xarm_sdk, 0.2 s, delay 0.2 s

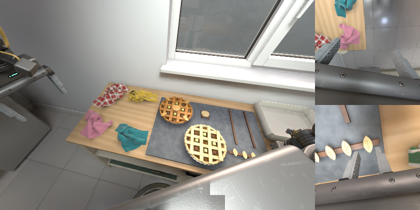R 144 -657 78, 0 1 -100, -49 -87 -1, 33. L 438 239 469, 1 0 -100, -70 71 0, 110. Base. Head -16 50. Camera 124 -22 732, 62 -18 -77, -28 -96 0
right.set_servo_cartesian([144.0, -656.6, 78.1, -179.7, 0.2, -29.5])
right.set_gripper_position(252)
left.set_servo_cartesian([437.6, 238.8, 469.0, -179.8, 0.3, -135.2])
left.set_gripper_position(850)
base.move(0.0, 0.0, 0.0)
head.move(-16.0, 50.0)

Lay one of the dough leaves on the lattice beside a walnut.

right.set_servo_cartesian([143.9, -657.1, 73.7, -179.8, 0.1, -29.4])
left.set_servo_cartesian([437.7, 239.1, 469.1, -179.8, 0.4, -135.2])
base.move(0.1, 0.0, 0.0)
head.move(-16.1, 49.9)
